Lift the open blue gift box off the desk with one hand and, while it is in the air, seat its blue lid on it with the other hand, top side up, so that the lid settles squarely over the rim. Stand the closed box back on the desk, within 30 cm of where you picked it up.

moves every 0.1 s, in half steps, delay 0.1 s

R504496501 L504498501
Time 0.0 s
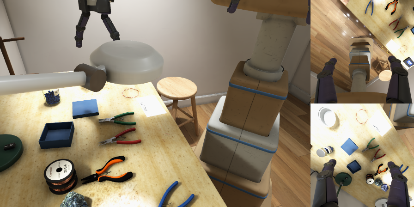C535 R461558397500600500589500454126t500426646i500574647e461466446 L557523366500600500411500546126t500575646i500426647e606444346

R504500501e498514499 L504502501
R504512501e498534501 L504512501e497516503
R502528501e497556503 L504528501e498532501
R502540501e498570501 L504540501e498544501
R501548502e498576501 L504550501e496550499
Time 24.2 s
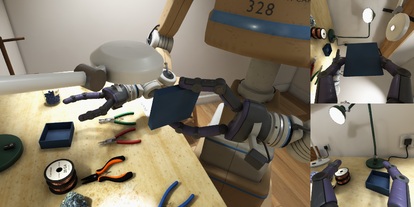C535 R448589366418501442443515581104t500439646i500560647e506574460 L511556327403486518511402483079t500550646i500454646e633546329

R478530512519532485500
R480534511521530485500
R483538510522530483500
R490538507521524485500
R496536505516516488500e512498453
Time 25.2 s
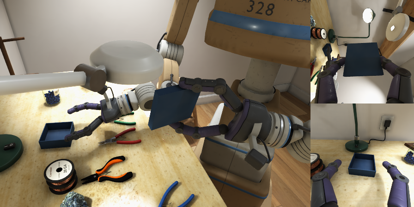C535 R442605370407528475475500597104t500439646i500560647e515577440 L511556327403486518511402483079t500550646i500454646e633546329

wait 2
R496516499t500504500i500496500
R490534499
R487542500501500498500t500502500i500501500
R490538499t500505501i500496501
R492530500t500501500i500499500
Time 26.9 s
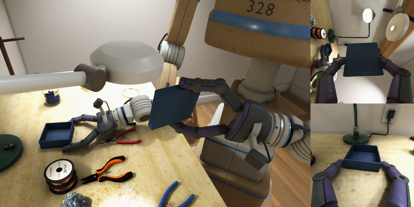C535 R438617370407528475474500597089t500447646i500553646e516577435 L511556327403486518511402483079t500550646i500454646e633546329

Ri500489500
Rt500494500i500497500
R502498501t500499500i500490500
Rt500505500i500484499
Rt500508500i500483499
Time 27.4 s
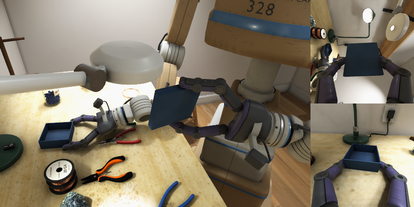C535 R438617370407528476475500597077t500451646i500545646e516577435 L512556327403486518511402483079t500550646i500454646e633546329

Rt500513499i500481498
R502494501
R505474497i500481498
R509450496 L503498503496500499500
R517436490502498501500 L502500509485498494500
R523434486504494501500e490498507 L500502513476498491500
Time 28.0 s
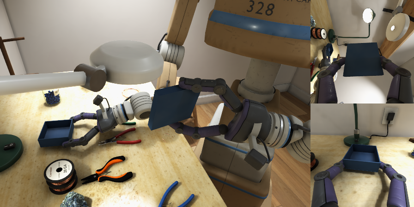C535 R439613369407529475474500597074t500453646i500544647e515577437 L511556327403486518511402484079t500550646i500454646e633546329

R531434480504486501500e484498518 L500504515468498489500
R538436478502478499500 L499504516465498486500
R542444477503472497500 L499504518465498486500
R545452476505470497500 L499504516465498486500
R547456474504470499500 L499504516462500487500
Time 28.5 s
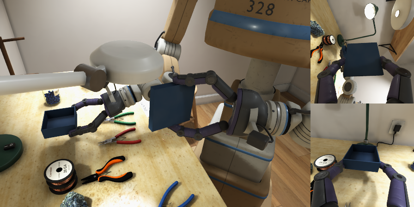C535 R448596363414532461458497591074t500453646i500544647e511577445 L511559331402504518499401514079t500550646i500454646e634537324

R547462476502472499500 L499504516463502485500
R548466479502470499500 L499502516465504486500
R550468479502468499500e471490529 L499500516465504486500
R547470480502468499500 L499502516465506486500
R547476482502468499500 L500502515465506486500
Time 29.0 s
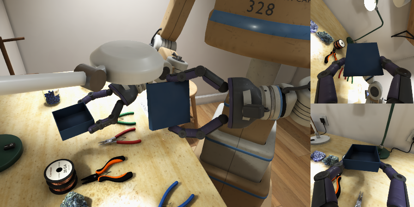C535 R459588357426534442437496578074t500453646i500544647e508576451 L510560334403519516489410543079t500550646i500454646e632529321

R548480485501468498500 L500502515465508486500
R548480487501468498500 L500502515465508486500
R548482487501466498500 L498502514465510484500
R547486489499466498500 L498502514467512484500e469450506
R546488491499466498500 L498502514467512484500e471450508
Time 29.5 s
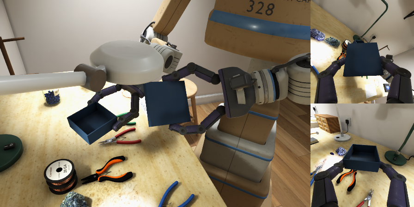C535 R473583351448536423416496554074t500453646i500544647e496569462 L509562338409538514482433572079t500550646i500454646e626516321

R548490493498466499500 L500504515467514484500e469450512
R547492497496466499500 L500504513467514484500e466458515
R546494499496466499500 L500502513469514485500
R544498500496466499500 L500504515469516485500
R541498502494468498500 L500504513469518485500
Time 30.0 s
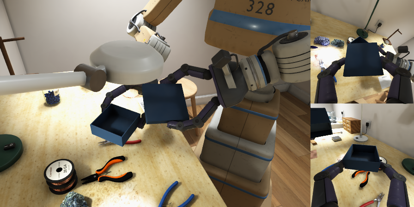C535 R484582350471535411405497530074t500453646i500544647e487561468 L508564341416552511485456589079t500550646i500454646e620506323

R543500504494466498500 L499504512470518483500
R542502506494466498500 L499504510470518483500
R541502510492470498500 L501506511472520483500
R540502512492474498500 L502508509473520484500
R542500514494482500500 L502510509479516488500
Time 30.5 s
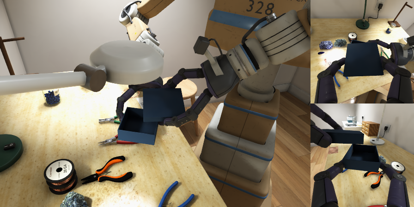C535 R495583351497531405400499503074t500453646i500544647e481554471 L508567344426566509496483599079t500550646i500454646e611497330

R542500514496490499500e503502505 L500510508486510492500
R538496511e505508504 L503508505493506496500
R533492508498498499500e508508502 L503504503
R524492505e506506500 L502500501
R514492502498500499500e504504499 L501500502
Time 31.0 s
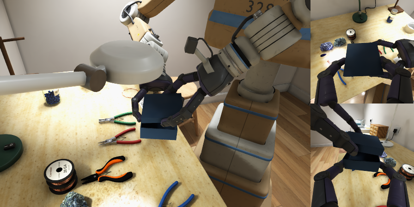C535 R505583353506527404400500494074t500453646i500544647e482554473 L508570345431572507505495600079t500550646i500454646e607496334

R506496502e501502498 L504504501
L504504501
L504504501
hold
hold
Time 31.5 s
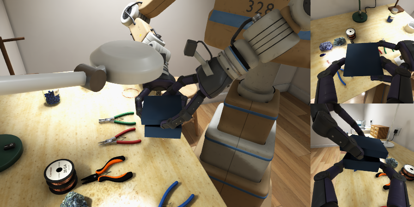C535 R506582354506527404400500494074t500453646i500544647e482555473 L508571345431572507505495600079t500550646i500454646e607496334

hold
L504502501499498504500
L506508502497496510500
L508510502
R504496501 L506508502
L504506501
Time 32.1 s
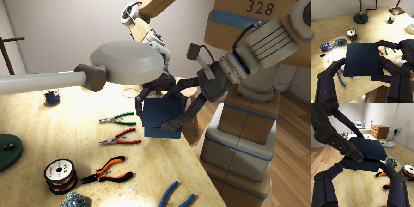C535 R506582354506527404400500494074t500453646i500544647e482555473 L508573345428569505503496600079t500550646i500454646e608499333

L503504503
L505502504
L507500506
L507500504
L504502501499500502500
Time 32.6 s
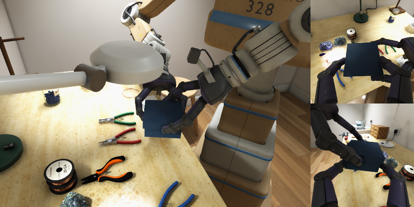C535 R506582354506527404400500494074t500453646i500544647e482554473 L509575346428569505503496600079t500550646i500454646e608499332

L504506501497500503500
L504510501494500507500
L504512501493500508500
L504510501493500508500
L502506501
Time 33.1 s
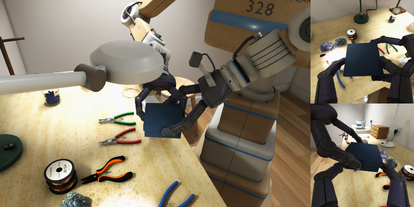C535 R506582354506527404400500494074t500453646i500544647e482554473 L509577346425567503503499600079t500550646i500454646e608502332

L502502501497500503500
hold
hold
Lt500491500i500514499
Lt500497500i500505500
Lt500501500i500499500
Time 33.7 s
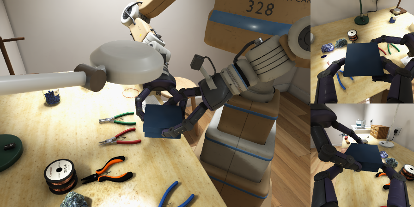C535 R506583354506527404400500494074t500453646i500544647e482555473 L509578346424565501503502600080t500551646i500454646e609503331

Lt500503500i500497500
Lt500505500i500495500
Lt500511500i500487500
Lt500507500i500490500
Lt500503500
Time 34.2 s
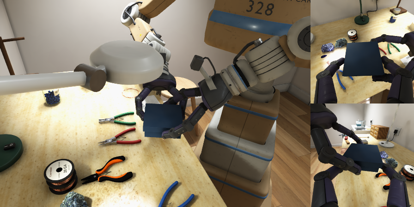C535 R506582354506527404400500494074t500453646i500544647e482555473 L509578346424565501503502600098t500559646i500444647e609503331

hold
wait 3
L506494502
L518476501
R501498502 L534456499
R490500505 L540444499
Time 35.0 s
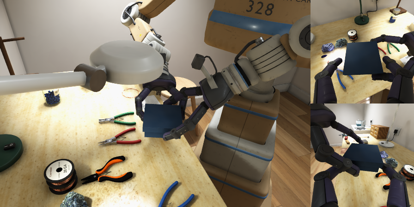C535 R506582354506527404400500494074t500453646i500544647e482555473 L510577346424565501503502600102t500560646i500441646e610501331

R474504511 L539442501
R449512518 L532446503
R426522526500504500500 L527454502
R411530533502514501500 L523458500
R409532534502526501500 L523464500
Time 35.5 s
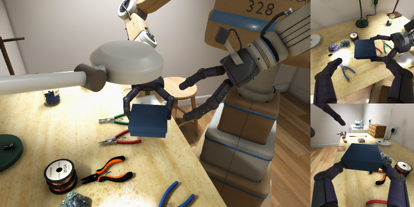C535 R495586357505527404400501495074t500453646i500544647e478549477 L518564346424564501503502600102t500560646i500441646e618490327

R406532535504532501500 L520470502
R406532535504536501500 L516476503
R404532537502538501500 L508484500
R403532539502538501500e513512506
R403530540502538501500e512514501
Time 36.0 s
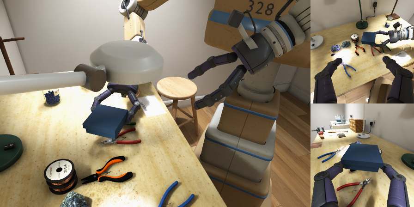C535 R470595366480529407402500521074t500453646i500544647e480548481 L522557346424565501503502600102t500560646i500441646e622485326

R403530540500540500500e515520498
R404530543499540502500 L504498501
R405528541499540502500
R412530539499538502500
R416532538498536501500
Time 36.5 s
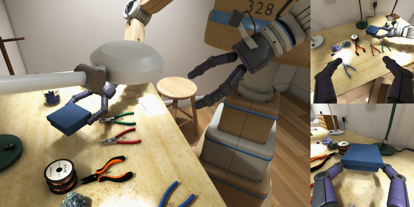C535 R443603377450529419415500552074t500453646i500544647e484552481 L522557346424565501503502600102t500560646i500441646e622485326

R432534534499526502500
R447532526499516502500
R466532517
R483530510
R494522505
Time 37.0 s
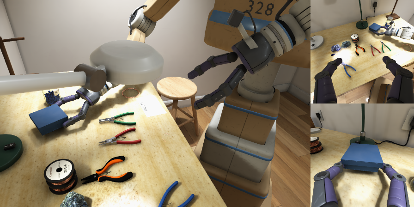C535 R425614386435528429426500568074t500453646i500544647e489560475 L522557346424565501503502600102t500560646i500441646e622485326

R501514502
R502506501
R504504501
hold
hold
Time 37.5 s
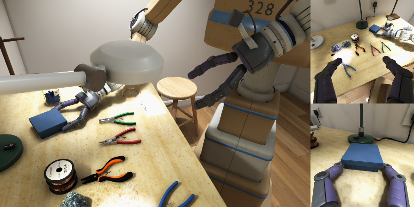C535 R425617386435528429427500568074t500453646i500544647e490562474 L522557346424565501503502600102t500560646i500441646e622485326

hold
hold
hold
L502498501
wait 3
Rt500506500i500490499
Rt500500499i500500501
Rt500498500i500502500
Rt500496500i500504500
R502498501t500490501i500511500
